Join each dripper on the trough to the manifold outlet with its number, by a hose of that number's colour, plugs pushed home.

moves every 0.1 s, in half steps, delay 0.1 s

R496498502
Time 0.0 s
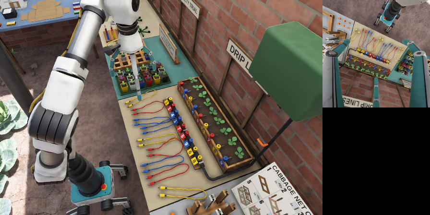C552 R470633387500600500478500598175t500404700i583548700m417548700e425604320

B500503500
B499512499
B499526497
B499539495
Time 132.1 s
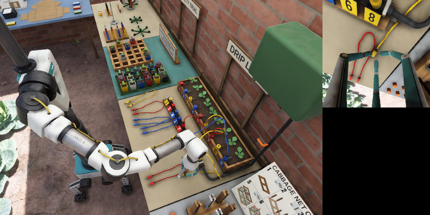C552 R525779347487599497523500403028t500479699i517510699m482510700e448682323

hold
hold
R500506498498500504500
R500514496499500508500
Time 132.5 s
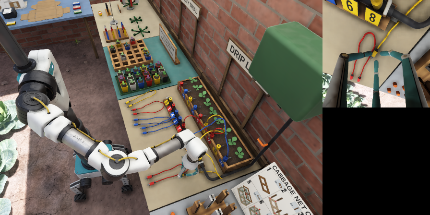C552 R525779347487599497523500403028t500479699i517510699m482510700e448682323

R502524496497500512500
R502530496497500512500
R499526492
R499522490
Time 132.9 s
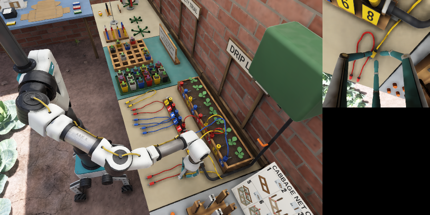C552 R525783346481598496523500403028t500479699i517510699m482510700e452684331

R499516488498500504500
R499514490498500504500
R499514494497500506500
R500512498497500506500
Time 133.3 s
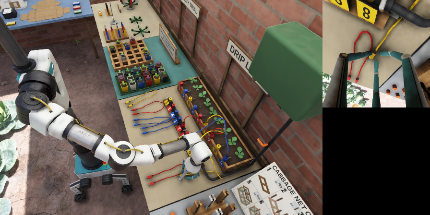C552 R525786345479598496523500403028t500479699i517510699m482510700e453685336

hold
Ri503502502
Ri504502503
R492504501i505503503
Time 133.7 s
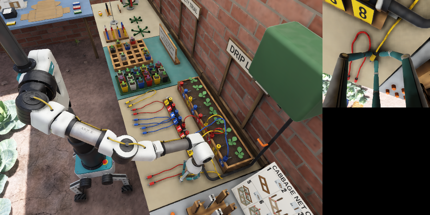C552 R526786344477597494523500403026t500479699i515509698m482510700e455685341

Rt500502501i503501503m503498500
Rt500504500i499499502m505497500
Rt500505500
Rt500506500i498499502m505497500
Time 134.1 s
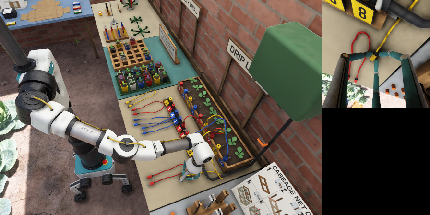C552 R526786344477597494523500403020t500482700i513508698m486508700e455685341

Rt500499500i498499502m505497500
Rt500499500i498499502m500499500
Rt500506498i499499500m505496498
Rt500516495i492494496m513492494
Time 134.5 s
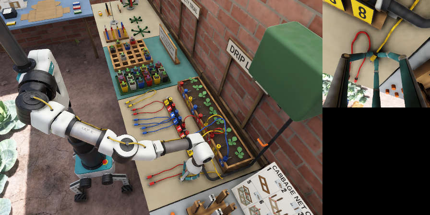C552 R526786344477597494523500403015t500482700i508506699m488507700e455685341

Rt500522492i483488491m522487489
Rt500523492i480485490m522485489
Rm515484491
Rt500521493i482484491m514484493
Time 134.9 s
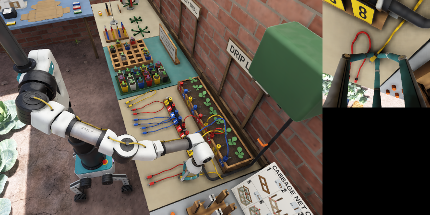C552 R526787344477597494523500403008t500486699i506506697m496507697e455685341

Rm514483493
hold
hold
R490496499i484483490m513482491
R486490497
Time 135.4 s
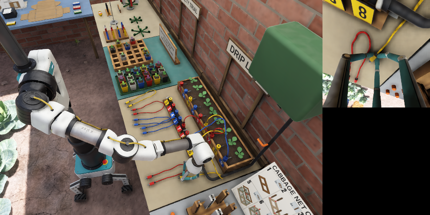C552 R526787344477597495523500403007t500485699i506505697m495506698e455685341

R477480494
R469472491t500519494i488486493m508485495
R452466487t500516495i492488495m504488497
R436468481
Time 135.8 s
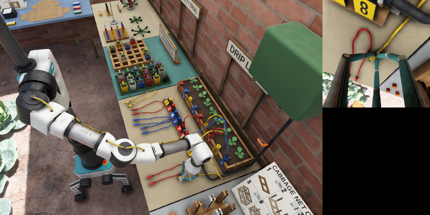C552 R523784343476597494523500403007t500484699i506504697m495505698e452684332

R419474474t500519493i493488495e447484393
R408478469t500520493m504488496e441482394
R402482468
R400484468t500518494m503488497
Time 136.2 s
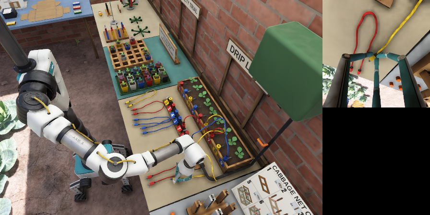C552 R512781339477597494523499403008t500484699i506504697m494505698e443682314

R398484466
R402484466
R406482469t500519493i494487495m503488497
R413482471
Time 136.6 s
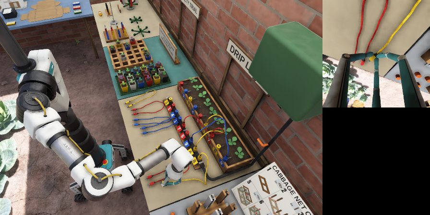C552 R497779333477597494523499403008t500484699i506504697m494505698e432679301

R423482476
R433484479
R448486485
R463490490
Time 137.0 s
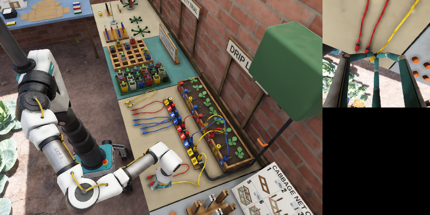C552 R485777329477597494523500403008t500484699i506504697m494505698e424675293

R477492494
hold
hold
hold
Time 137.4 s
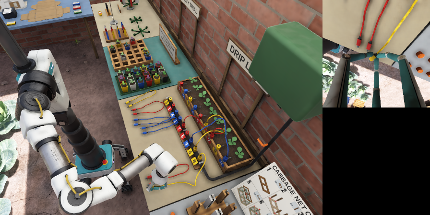C552 R482776328477597494523500403008t500484699i506504697m494505698e422674291

hold
hold
hold
R500498500
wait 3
R498490502
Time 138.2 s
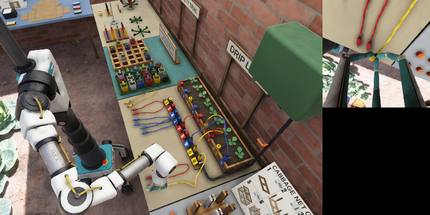C552 R482776328476597494523500403008t500484699i506504697m494505698e422674291

R498480502
R503462506502500498500
R511448509503500494500e493476489
R528436519504498483500
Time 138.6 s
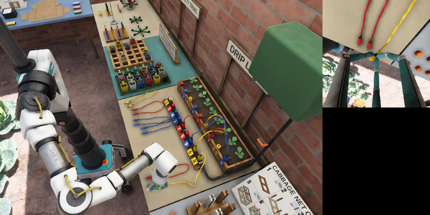C552 R483771329478597495523500403008t500484699i506504697m494505698e421673291

R545434530507496473500t501519493m502488497
R564434540510494463500
R577436546512492457500
R586436549513492452500
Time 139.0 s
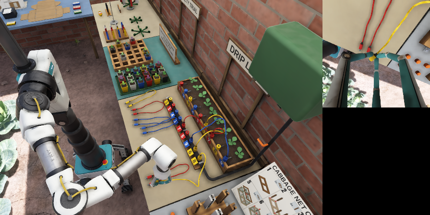C552 R492763334494600499526501403008t500484699i506504697m493505698e420669289

R588436551515492452500
R590438553515492450500
R588440553515490450500t500516495i489493495m514491494
R588440553515490450500
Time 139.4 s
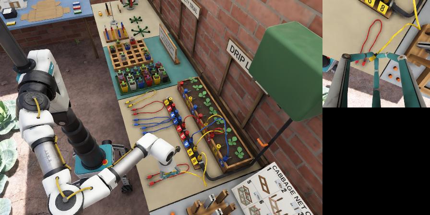C552 R508754342519598507530501405007t500485699i505505697m494505698e418668287

R588442551515490450500e493494495
R588442551515492450500e494502497
R590442551513492448500e498506500
R590446553513492448500e500516504
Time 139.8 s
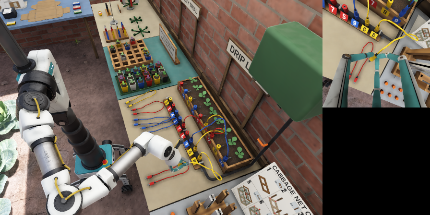C552 R524745350543589516535500406007t500485699i505505697m495506698e418668287

R590452555515490448500t500517494i487490494m515488492e507522509
R593462559515490450500t500519493i485488492m518487491
R595472561515490450500t500521492i482487491m520485489
R599480562515492448500
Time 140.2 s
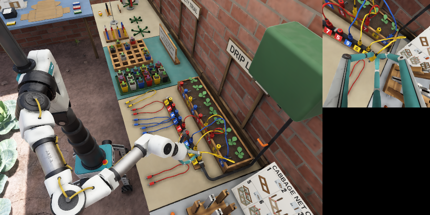C552 R540737359563574524539497408007t500486699i505505697m495506698e420673289

R601486564515492448500m519485490
R599492564515492448500
R597498564515490448500
R593512559515490448500
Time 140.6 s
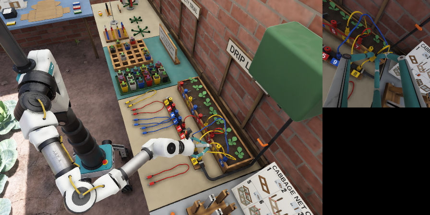C552 R557734369579553533542494409006t500486699i504505697m495506697e424685297

R584528552513490450500
R569550541512494457500
R553564529510496463500
R534574517507498473500
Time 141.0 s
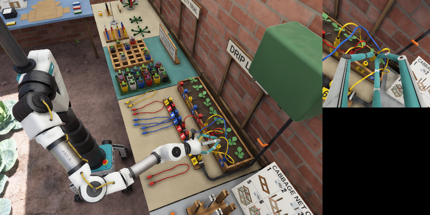C552 R570738377587530540544490411006t500486699i504505697m495506698e424707313

R519572510
R515562507t500514495i490491495m511489494
R515546507
R517528506
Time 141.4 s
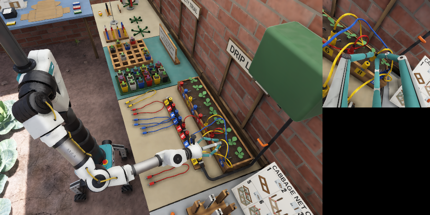C552 R573749379588524541544489411007t500485699i505505697m495506698e422719325

R515514507500500498500
hold
R504498504
hold
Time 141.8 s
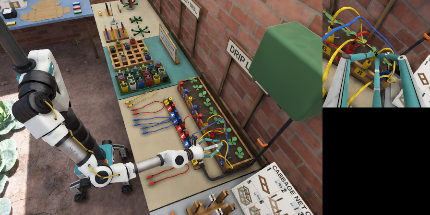C552 R576751379588523541544489411007t500485699i505505697m495506698e424719329

hold
hold
hold
hold
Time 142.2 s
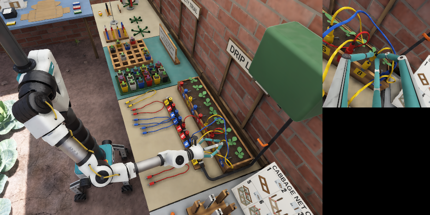C552 R576751379588523541544489411007t500485699i505505697m495506698e424719329

hold
hold
R496498502496498500500
R494502503492498499500
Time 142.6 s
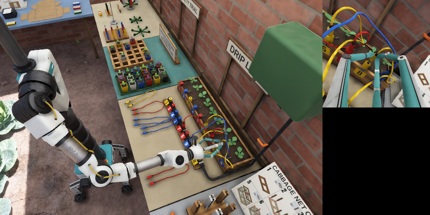C552 R576751379588523541544488411007t500485699i505505697m495506698e424719329

R494506503490498499500
R494512503490498499500
R496512502
R498510502
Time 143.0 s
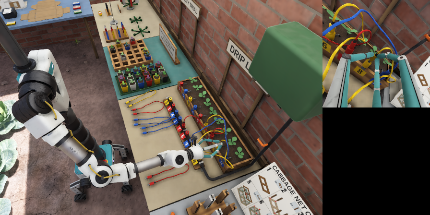C552 R575752379588525540545484412007t500485699i505505697m495506698e424719329

R498506502
Rt500516495i488491495m513489494
Rt500518494i485489493m516487492
Rt500520493i483487492m518486491
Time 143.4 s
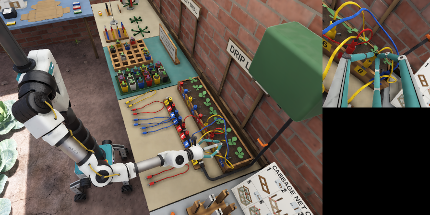C552 R575753380588525541545483412007t500486699i505506697m496506697e424719329

Rt500521493i481487491m519485490
hold
R498504500t500524491i477484488m523483487
R498508498t500527489i474483486m526481485
R498514498i474482486
R498522496t500527489i474482485
